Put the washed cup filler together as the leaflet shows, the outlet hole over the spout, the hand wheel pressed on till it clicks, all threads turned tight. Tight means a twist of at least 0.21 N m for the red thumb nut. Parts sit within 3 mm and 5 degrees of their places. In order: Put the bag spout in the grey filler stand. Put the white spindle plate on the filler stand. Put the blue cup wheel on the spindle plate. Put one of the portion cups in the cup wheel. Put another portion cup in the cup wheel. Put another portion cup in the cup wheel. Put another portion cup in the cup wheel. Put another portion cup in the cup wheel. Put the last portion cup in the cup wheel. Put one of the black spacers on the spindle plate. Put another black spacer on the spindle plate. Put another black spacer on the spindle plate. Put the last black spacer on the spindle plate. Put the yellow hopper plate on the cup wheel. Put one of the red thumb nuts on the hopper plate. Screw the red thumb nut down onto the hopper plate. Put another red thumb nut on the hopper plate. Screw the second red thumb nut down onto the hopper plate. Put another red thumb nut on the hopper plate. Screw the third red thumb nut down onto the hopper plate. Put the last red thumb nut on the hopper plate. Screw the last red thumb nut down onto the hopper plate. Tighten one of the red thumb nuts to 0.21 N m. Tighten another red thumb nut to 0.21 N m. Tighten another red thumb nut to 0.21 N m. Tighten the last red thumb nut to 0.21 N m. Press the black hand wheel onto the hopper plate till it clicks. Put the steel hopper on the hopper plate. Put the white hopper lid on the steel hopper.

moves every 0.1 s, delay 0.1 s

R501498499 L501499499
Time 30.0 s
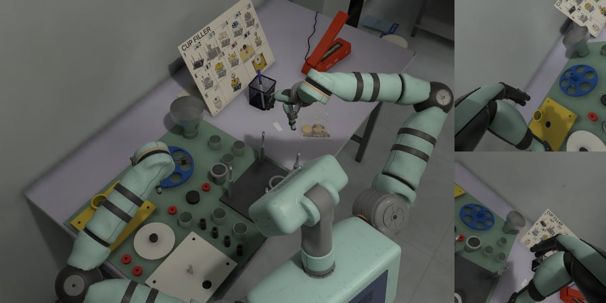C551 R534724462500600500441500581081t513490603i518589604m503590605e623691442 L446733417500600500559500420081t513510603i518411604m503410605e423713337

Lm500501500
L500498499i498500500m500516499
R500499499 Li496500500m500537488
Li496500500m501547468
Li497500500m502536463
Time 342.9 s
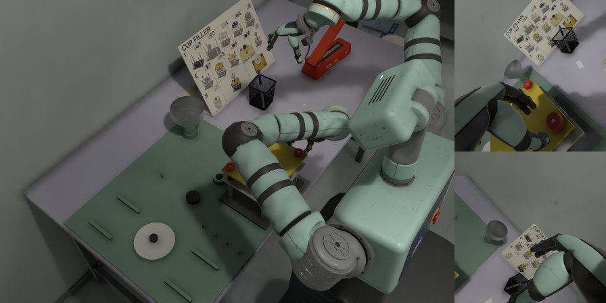C551 R538700500500600499422500563081t513490603i518589604m503590605e627672504 L550755461501600500577499436040t513487604i520435605m505435605e506689409

L503507503
hold
hold
hold
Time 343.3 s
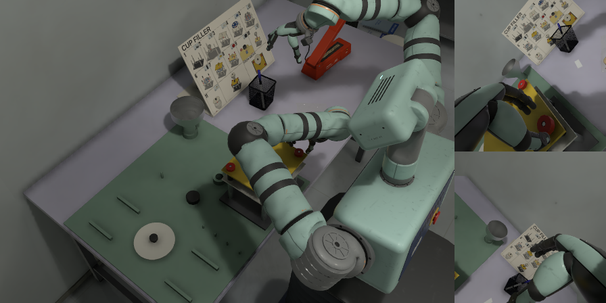C551 R537700500500600499422500563081t513490603i518589604m503590605e627672504 L551758462500600499578500437040t513487604i520435605m505435605e509691411

L501501499501500499500
L501505499501499499500
L501508498501499500500
L500509498
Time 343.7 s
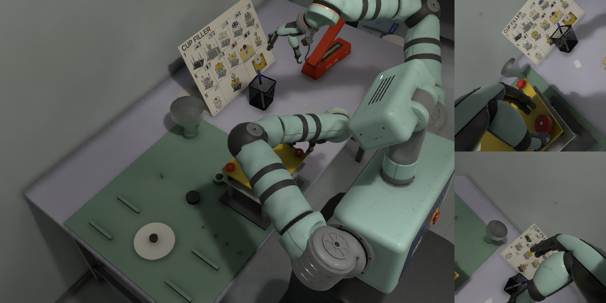C551 R538700500500600499422500563081t513490603i518589604m503590605e627672504 L552760462501600500578499437040t513487604i520435605m505435605e509692411

L500509499
L500507499
L500503498
hold
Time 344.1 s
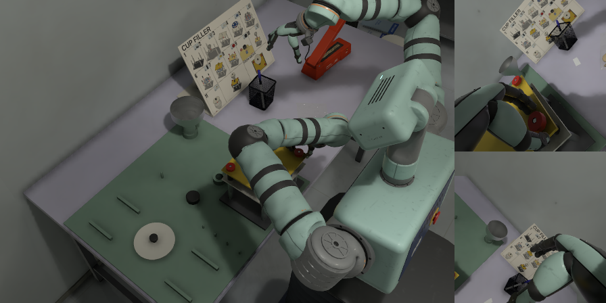C551 R538700500500600499422500563081t513490603i518589604m503590605e627672504 L552764462501600501578500438040t513487604i520435605m505435605e509695412

hold
L500500499t500497500i500503500m500502500
L500501500499500501500t500495500i500505500m500505500
Li500505500
Lt500496500i500505500m500505500
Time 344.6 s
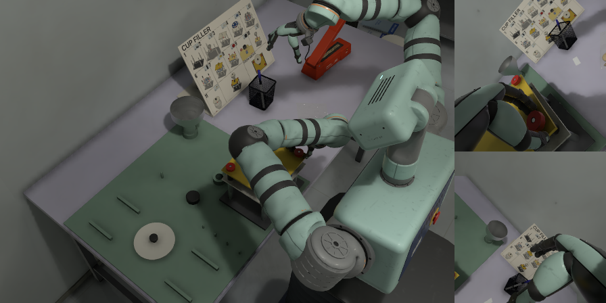C551 R538700500500600499422500563081t513490603i518589604m503590605e627672504 L552764463500600500578500438035t513485604i520437605m505437605e510695412

Lt499497500i500505500m500505500
Lt499497500i500505500
Lt500497500i500505500m500504500
Lt500497500i500505500m500505500
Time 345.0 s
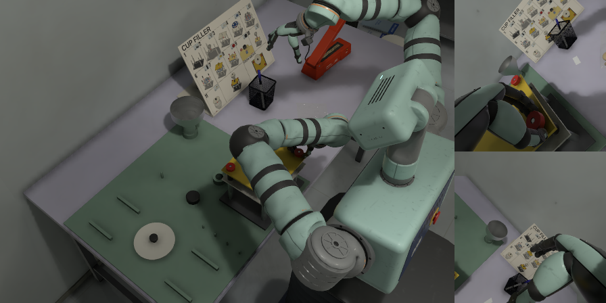C551 R538700500500600499422500563081t513490603i518589604m503590605e627672504 L552765463500600500578500438026t513481604i520443605m505442605e510695412

Lt500495499i500503499m500502499
L501499498500502500500t501483495i499508497m500507497
L501499498500514500500t503472490i498513495m499512494e487513494
L501498498500526500500t503470488i498515494m499514494
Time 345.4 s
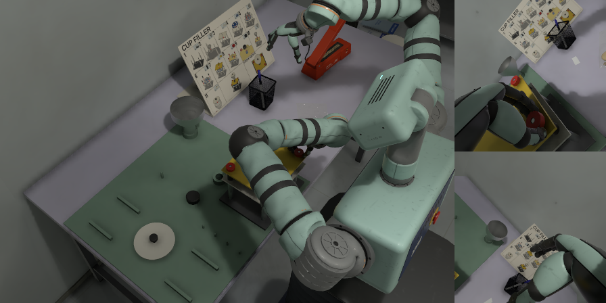C551 R538700500500600499422500563081t513490603i518589604m503590605e627672504 L552765463500600499575500434022t513479604i520445605m505444605e510695412

L500498498501532499500i497516494m499515494
L500499498501533499500
L500498498500533500500
L500498499500530500500
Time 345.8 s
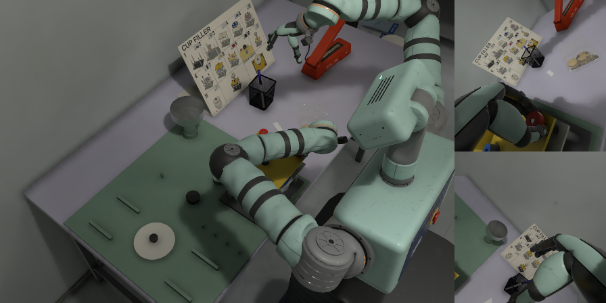C551 R538700500500600499422500563081t513490603i518589604m503590605e627672504 L552765463500600500537500407020t515477604i519445605m504445605e498704405

L500498499501519500500
Lt498471488i499517494m501513494
hold
hold
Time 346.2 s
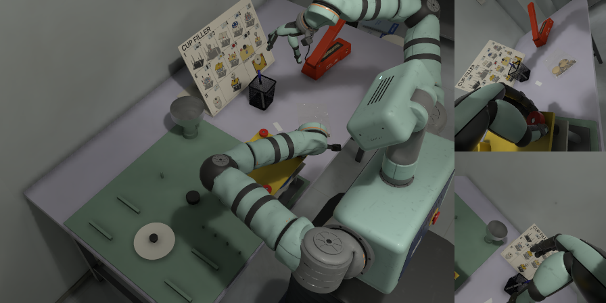C551 R538700500500600499422500563081t513490603i518589604m503590605e627672504 L552765463500600500515500401019t517478604i519446605m504446605e493707400

L500498498500514500500t496471488i498516494
L500499498499528500500
L500498499500532500500
L500498499500530499500t495471487
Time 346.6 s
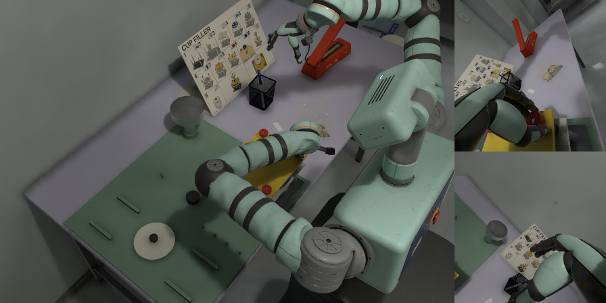C551 R538700500500600499422500563081t513490603i518589604m503590605e627672504 L552765463499600499489499401020t517478604i519446605m505446605e490709397

L501498499500519499500
L501498499501507500500
Lt494471488m500511495
hold
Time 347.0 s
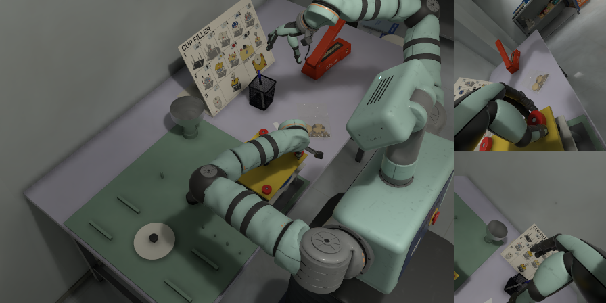C551 R537700500500600499422500563081t513490603i518589604m503590605e627672504 L551765463500600500467500406020t516478604i519445605m505447604e487710394

L501498498500503500500
L501498498499514500500
L501498498499526500500t493471487i499517494
L501498498500531500500
